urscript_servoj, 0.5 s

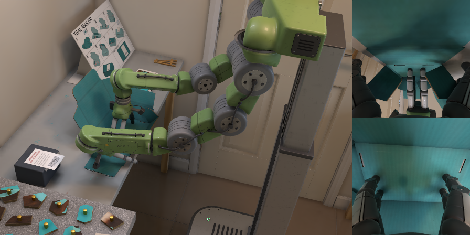R joints -24 21 22 55 41 -121 -25, 545 13 14, 1 0 -100, -2 100 0, 126, tips 18 -75 147, 18 74 146, -18 74 146, -18 -74 146. L joints 12 14 28 45 85 -125 -152, 533 131 17, -7 -68 -73, 99 -12 1, 126, tips 19 101 127, 18 -101 129, -18 -102 129, -18 105 127. Torso joints 728. Base. Camera 62 1290 1135, 16 -78 -61, -96 -26 7
servoj([-0.4261, 0.3699, 0.3765, 0.9651, 0.7180, -2.1074, -0.4436]) # right
rq_move(0) # right
set_thumb([0.018, -0.075, 0.147]) # right
set_index([0.018, 0.074, 0.146]) # right
set_middle([-0.018, 0.074, 0.146]) # right
set_ring([-0.018, -0.074, 0.146]) # right
servoj([0.2158, 0.2403, 0.4931, 0.7917, 1.4916, -2.1871, -2.6582]) # left
rq_move(0) # left
set_thumb([0.019, 0.101, 0.127]) # left
set_index([0.018, -0.101, 0.129]) # left
set_middle([-0.018, -0.102, 0.129]) # left
set_ring([-0.018, 0.105, 0.127]) # left
set_torso([0.728])
set_base([0.000, 0.000, 0.0000])

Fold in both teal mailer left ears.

servoj([-0.4238, 0.3737, 0.3553, 0.9558, 0.7040, -2.0776, -0.4678]) # right
set_thumb([0.017, -0.071, 0.148]) # right
set_index([0.018, 0.073, 0.147]) # right
set_middle([-0.018, 0.071, 0.147]) # right
set_ring([-0.018, -0.072, 0.148]) # right
servoj([0.2043, 0.1806, 0.5223, 0.8397, 1.4837, -2.1393, -2.6011]) # left
set_thumb([0.019, 0.098, 0.129]) # left
set_index([0.018, -0.097, 0.133]) # left
set_middle([-0.018, -0.098, 0.133]) # left
set_ring([-0.018, 0.098, 0.132]) # left
set_base([0.000, 0.000, 0.0001])
